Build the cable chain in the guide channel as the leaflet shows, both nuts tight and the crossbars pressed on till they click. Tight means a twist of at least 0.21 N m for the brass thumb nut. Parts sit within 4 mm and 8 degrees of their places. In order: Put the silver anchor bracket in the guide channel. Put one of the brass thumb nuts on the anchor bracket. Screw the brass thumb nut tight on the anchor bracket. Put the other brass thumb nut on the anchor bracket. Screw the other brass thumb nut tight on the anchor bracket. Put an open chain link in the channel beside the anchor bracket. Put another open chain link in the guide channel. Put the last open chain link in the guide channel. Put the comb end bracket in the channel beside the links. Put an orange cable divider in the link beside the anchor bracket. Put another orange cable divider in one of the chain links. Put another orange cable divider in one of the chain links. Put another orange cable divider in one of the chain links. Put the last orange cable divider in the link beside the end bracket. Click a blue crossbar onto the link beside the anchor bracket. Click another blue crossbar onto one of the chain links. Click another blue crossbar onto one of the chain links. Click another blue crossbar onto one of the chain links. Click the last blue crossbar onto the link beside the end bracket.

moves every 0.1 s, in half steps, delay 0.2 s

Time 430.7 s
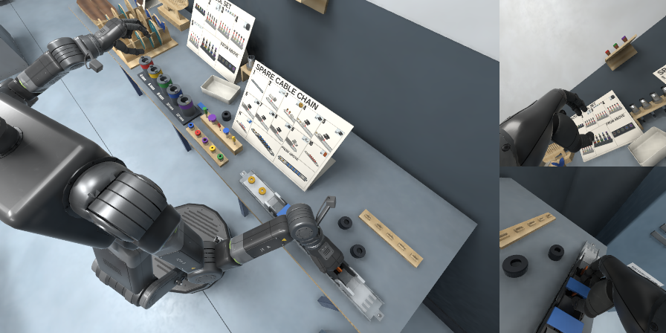C563 R551694272509599507569499427020t515522624i515572625m506543572r490541562l479540557e461678264 L404622432549571551451571449041t515481624i524425625m506426625r490460566l478461559e297638389

R501464502r500500502
R501456502r500500502
R501460502m500501501r500500502l501499501
R500474500498500501500
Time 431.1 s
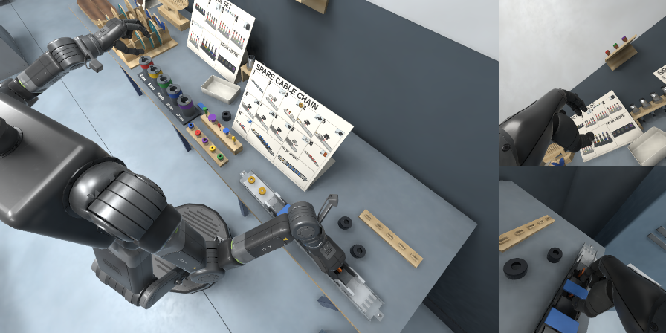C563 R551688272508599507569500427020t515522624i515572626m506543574r490541564l478540559e464677265 L404622432549571551451571449041t515481624i524425625m506426625r490460566l478461559e297638389

R500486500r500500501
hold
hold
hold
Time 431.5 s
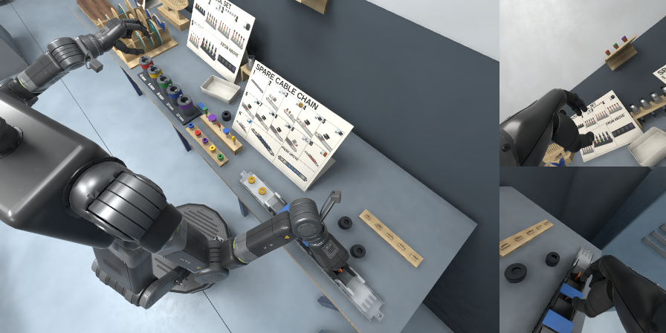C563 R551684272508599506569499427020t515522624i515572626m506544574r490541566l479539560e466677265 L404622432549571551451571449041t515481624i524425625m506426625r490460566l478461559e297638389

Rt500496501i500506501m500500505
Rt500485502i501513502m499506525
Rt500476501i503525500m498530544
Rt501474498i505523498m501553542
Rt500480497i503514498m504553523
Ri504507498m500528505
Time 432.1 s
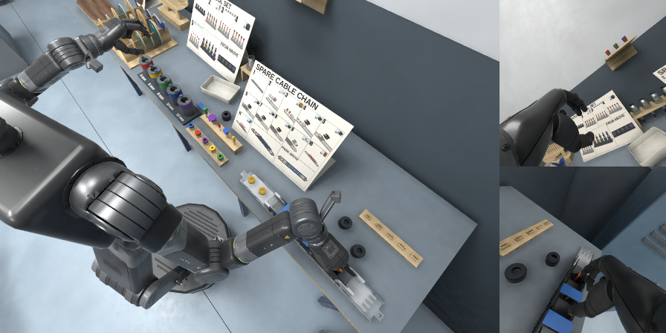C563 R551684272508599506569499427070t515499626i519597626m506572620r490541566l479539560e466677265 L404622432549571551451571449041t515481624i524425625m506426625r490460566l478461559e297638389

Rt500495499i503505499m500515500
hold
Rm500505500
R499496502500496500500t500510501i500490501m500492499
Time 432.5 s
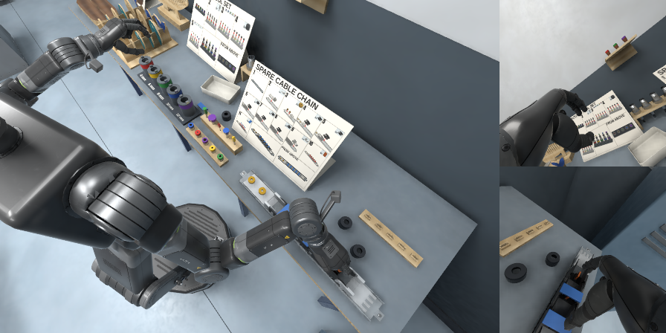C563 R551684272508599506569499427096t515488623i523606624m507605626r490541566l479539560e466677265 L404622432549571551451571449041t515481624i524425625m506426625r490460566l478461559e297638389

R499492504500488500500t500515501i500485501m500488499
R497482511500472500500t500514501i500487501m500489500
R489468522498458501500t500505500i500496500
R481456538499448502500t500503500i500497500m500495500e505490465
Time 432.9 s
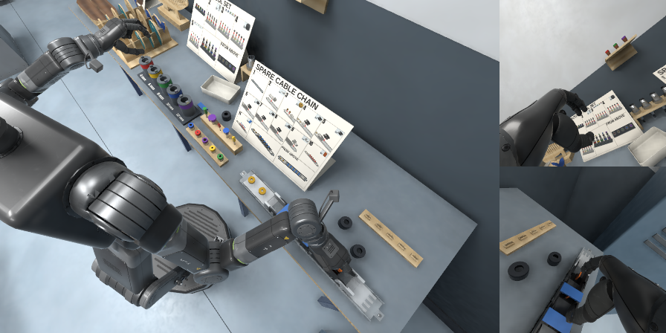C563 R551683272508599507573499432080t515500624i523593625m506596625r490541566l479539560e466677264 L404622432549571551451571449041t515481624i524425625m506426625r490460566l478461559e297638389

R475450552499444502500t500505500i500499500m500499500
R469448567498444501500t500510500i500497500m500497500r500500498l500501498
R462450579498442501500t500501500i501500500m500499500r500499500l500501500
R459454586501444502500t500496500m500498500r500500501
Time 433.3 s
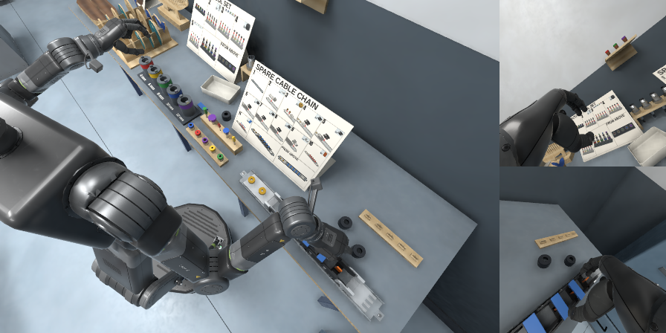C563 R546673283504600508595499468067t515508624i523589626m506591625r490541565l479539559e467674257 L404622432549571551451571449041t515481624i524425625m506426625r490460566l478461559e297638389

R456456589501448502500i500501500l500500501
R453460594498450501500
R451464594498452501500
R452468596501454502500e540488524
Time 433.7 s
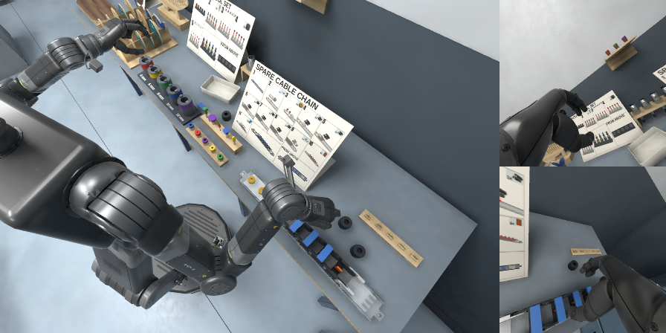C563 R536664301500600507600499506070t515504624i524590626m506590625r490540566l479539560e473673259 L404622432549571551451571449041t515481624i524425625m506426625r490460566l478461559e297638389

R452470596501456502500e547480514
R452474596500456500500e561466496
R450478597500458500500e573452486
R448482597501460502500e580440488
